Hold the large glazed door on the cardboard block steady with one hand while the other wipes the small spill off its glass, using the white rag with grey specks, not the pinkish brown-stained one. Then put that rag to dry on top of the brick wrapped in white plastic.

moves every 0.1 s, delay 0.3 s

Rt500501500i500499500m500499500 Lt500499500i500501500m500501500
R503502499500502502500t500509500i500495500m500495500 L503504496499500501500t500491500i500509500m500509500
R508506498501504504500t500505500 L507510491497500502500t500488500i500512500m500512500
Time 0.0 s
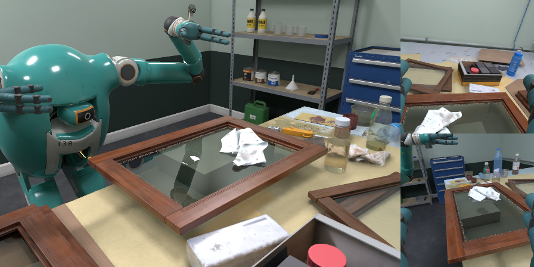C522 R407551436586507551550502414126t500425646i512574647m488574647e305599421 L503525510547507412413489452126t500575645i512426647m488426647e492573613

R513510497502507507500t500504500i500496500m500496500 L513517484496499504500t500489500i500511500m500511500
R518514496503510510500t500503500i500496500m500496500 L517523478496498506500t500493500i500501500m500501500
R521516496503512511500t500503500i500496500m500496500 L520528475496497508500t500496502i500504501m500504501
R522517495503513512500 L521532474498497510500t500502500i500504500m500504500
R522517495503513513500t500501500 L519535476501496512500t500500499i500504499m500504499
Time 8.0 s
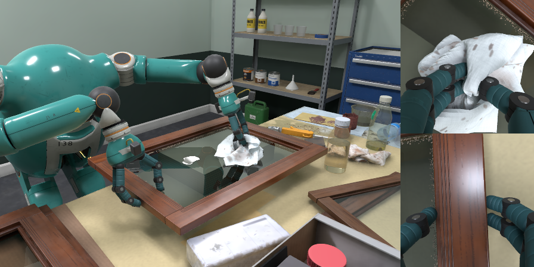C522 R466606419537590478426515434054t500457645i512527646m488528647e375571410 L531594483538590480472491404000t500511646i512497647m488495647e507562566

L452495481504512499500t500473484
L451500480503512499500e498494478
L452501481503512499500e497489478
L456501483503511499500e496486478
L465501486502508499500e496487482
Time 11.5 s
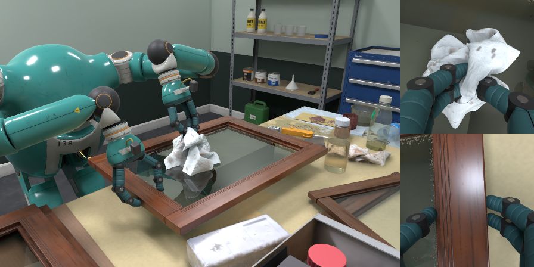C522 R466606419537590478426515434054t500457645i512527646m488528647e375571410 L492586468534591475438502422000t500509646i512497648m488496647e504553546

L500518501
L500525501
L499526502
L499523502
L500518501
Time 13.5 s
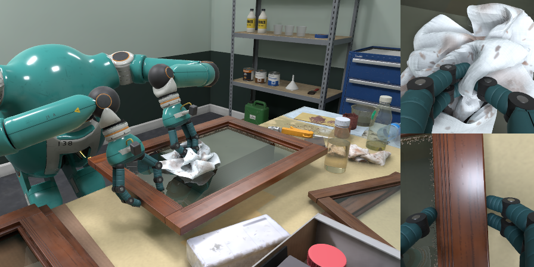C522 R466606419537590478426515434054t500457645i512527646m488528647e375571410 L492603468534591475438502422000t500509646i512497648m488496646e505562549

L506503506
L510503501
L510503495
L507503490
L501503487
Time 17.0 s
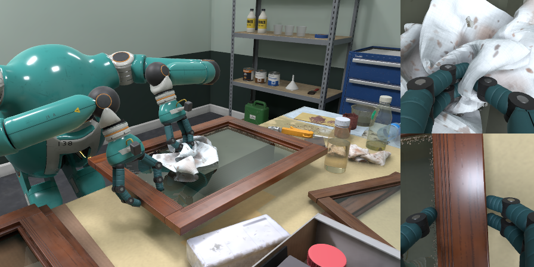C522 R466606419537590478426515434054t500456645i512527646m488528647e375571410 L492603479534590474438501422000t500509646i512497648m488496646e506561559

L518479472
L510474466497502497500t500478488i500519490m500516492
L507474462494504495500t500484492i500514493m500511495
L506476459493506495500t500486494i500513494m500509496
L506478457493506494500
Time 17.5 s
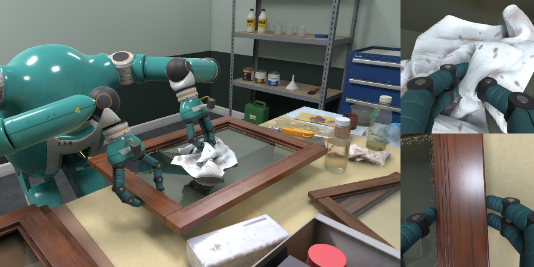C522 R466606419537590478426515434054t500457645i512527646m488528647e375571410 L505596466535590473437501422000t500509646i512497648m488496646e505559551

L506478456492506493500t500484492i500515493m500511494
L505478458492506494500t500481490i500517491m500514493
L505480462493506495500t500479488i500519490m500515492
L504483467494505495500t500476487i500520489m500517491
L503487475495504496500t500478488m500516492
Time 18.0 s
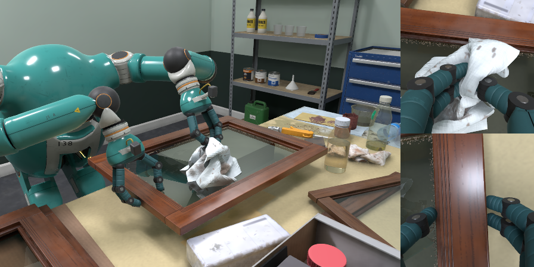C522 R466606419537590478426515434054t500457645i512527646m488528647e375571410 L508583442540581458429498430000t500509646i512497648m488495647e501555537

L502491483497503497500t500480490i500518491m500514493
L501495492t500486494i500513494m500510496
L500499498m500509496
L500501500499500500500
hold
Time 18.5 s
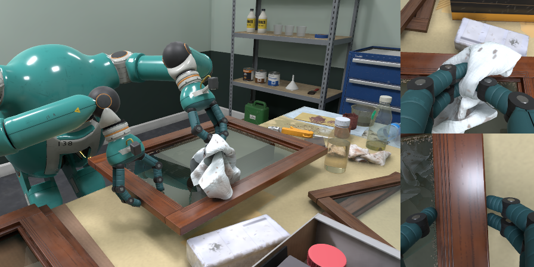C522 R466606419537590478426515434054t500457645i512527646m488528647e375571410 L509576430542576450424499435000t500509646i512497648m488496647e498553530

hold
hold
hold
hold
hold
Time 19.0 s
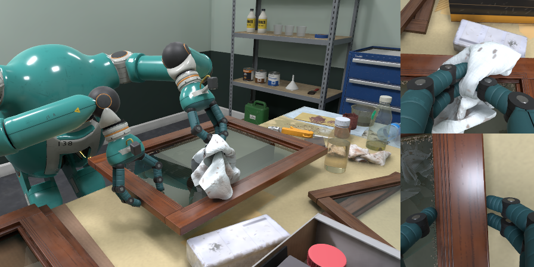C522 R466606419537590478426515434054t500457645i512527646m488528647e375571410 L509576430542575449424498435000t500509646i512497648m488495647e498554530

hold
hold
hold
hold
hold
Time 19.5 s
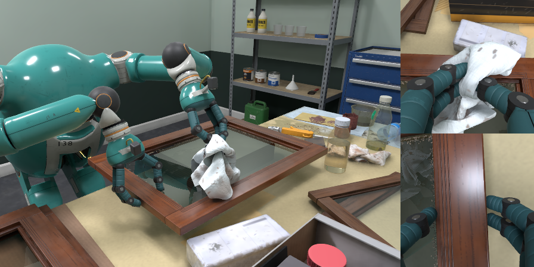C522 R466606419537590478426515434054t500457645i512527646m488528647e375571410 L509576430542575449424498435000t500509646i512497648m488495647e498554530

hold
hold
hold
hold
hold
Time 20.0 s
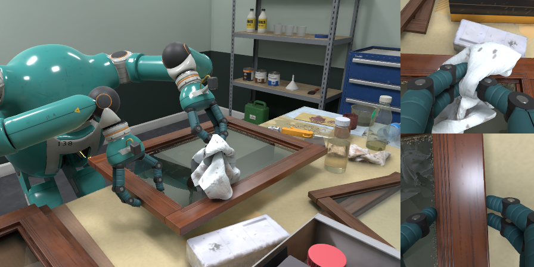C522 R466606419537590478426515434054t500457645i512527646m488528647e375571410 L509576430542575449424498435000t500509646i512497648m488495647e498554530

hold
hold
hold
hold
hold
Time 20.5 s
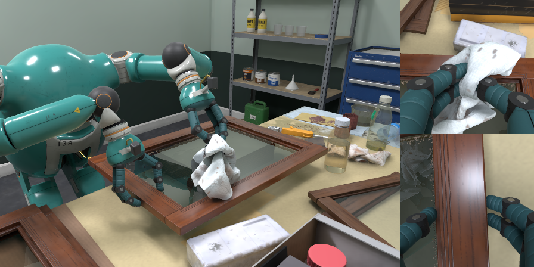C522 R466606419537590478426515434054t500457645i512527646m488528647e375571410 L509576430542575449424498435000t500509646i512497648m488495647e498554530

hold
hold
hold
hold
hold
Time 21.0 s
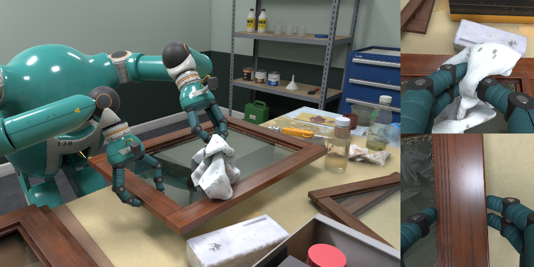C522 R466606419537590478426515434054t500457645i512527646m488528647e375571410 L509576430542575449424498435000t500509646i512497648m488495647e498554530

hold
hold
hold
hold
hold
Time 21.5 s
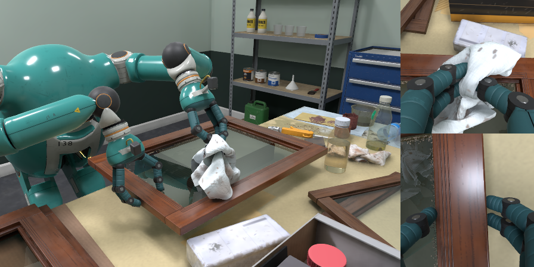C522 R466606419537590478426515434054t500457645i512527646m488528647e375571410 L509576430542575449424498435000t500509646i512497648m488495647e498554530

hold
hold
hold
hold
hold
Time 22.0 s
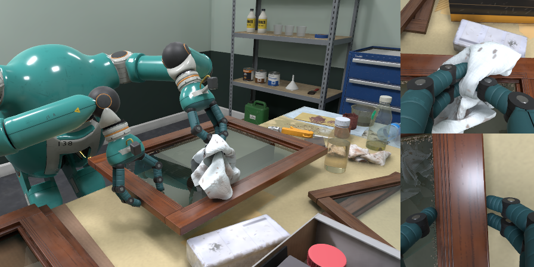C522 R466606419537590478426515434054t500457645i512527646m488528647e375571410 L509576430542575449424498435000t500509646i512497648m488495647e498554530

hold
L503499492500502498500
L506498484499504496500
L509498475498507493500
L511497469498509491500
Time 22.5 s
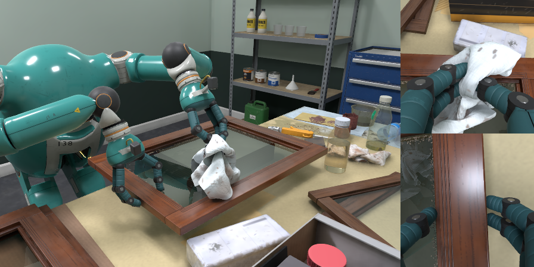C522 R466606419537590478426515434054t500457645i512527646m488528647e375571410 L510576429542575449423499436000t500509646i512497648m488495647e497553529

L513497465498511490500t500485493m500511495
Rm500477492 L513498463497512490500t500482491i500516492m500513494
L513504464497511490500t500480490i500518491m500515493
L512508467497510491500t500478488i500520490m500516492
L511511471497509491500t500475485i500521488m500518490
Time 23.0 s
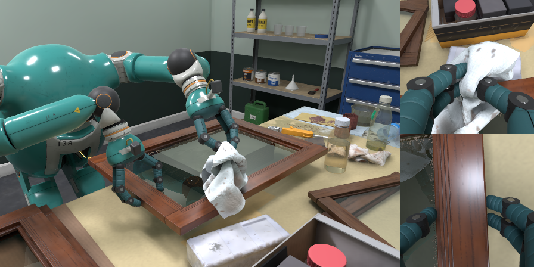C522 R466606419537590478426515434054t500457645i512527646m488528647e375571410 L516575411543566439414510450000t500509646i512497648m488495647e492554520

L510512475498508492500t500473484i500523487m500520489
L507511481498507494500
L505507487498505496500
L503504494t500475486i500521489m500518491
Lt500481490i500517491m500513493
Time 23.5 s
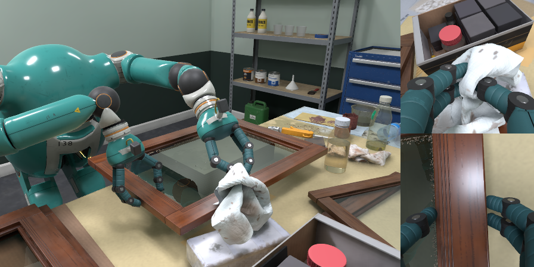C522 R466606419537590478426515434054t500456645i512527646m488528647e375571410 L521580396542557429409521464000t500509646i512497648m488496646e484557510

Lt500486494i500512494m500509496
hold
hold
hold
hold
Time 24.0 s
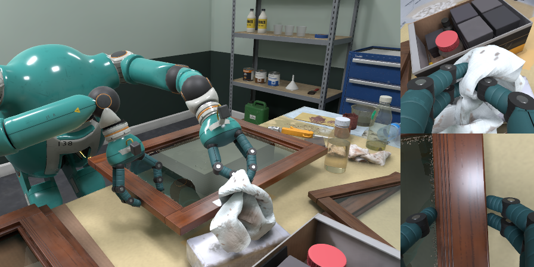C522 R466606419537590478426515434054t500457645i512527646m488528647e375571410 L522581395541556428409522465000t500509646i512497648m488496647e483558509

hold
hold
hold
hold
hold
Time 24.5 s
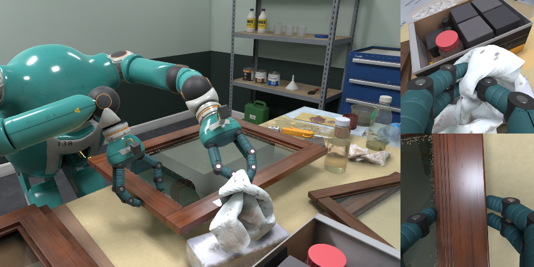C522 R466606419537590478426515434054t500457645i512527646m488528647e375571410 L522581395541556428409522465000t500509646i512497648m488495647e483558509

hold
hold
hold
Rt500527496i500480495m500479493 L503501498500502497500
Rt500512499i500491498m500490497 L507502495499505494500
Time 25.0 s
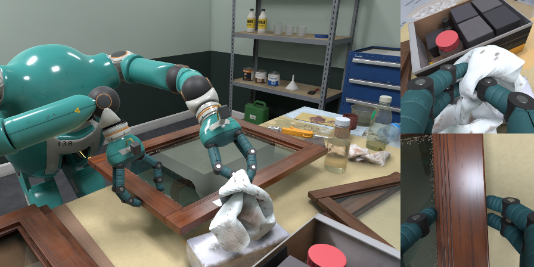C522 R466606419537590478426515434054t500457645i512527646m488528647e375571410 L522581395541556428409522465000t500509646i512497648m488495647e483558509

Rt500499500i500501500m500501500 L510503493499508492500
R500499500t500498500i500502500m500502500 L513504491498510491500
R499491501t500497500i500503500m500503500 L515504490498512489500
R497481502t500497500i500504500m500503500 L515505490498512488500
R494475502t500492500i500515500m500515500e500484498 L512506493498509491500
